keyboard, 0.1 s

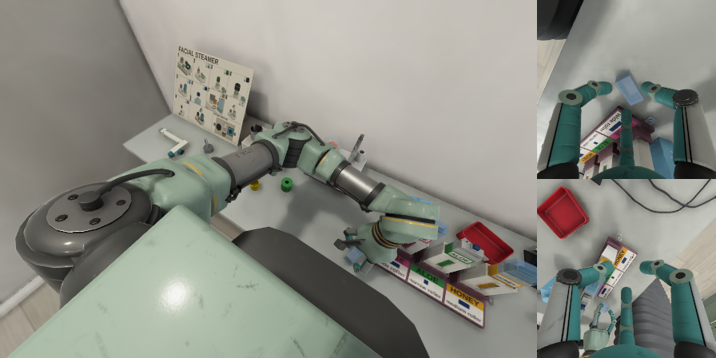R 554 402 21, 0 100 1, -55 1 -84, 44, tips 0 -30 147, 26 15 147, -26 15 147. L 249 559 148, 0 100 0, -59 0 81, 48, tips 0 32 147, 27 -16 147, -28 -16 147. Base. Camera 601, 0 81 59, 100 0 0

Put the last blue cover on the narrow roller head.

R> x1 L> f3 x23 thumb 0 -4 0 index -4 2 0 middle 4 2 0
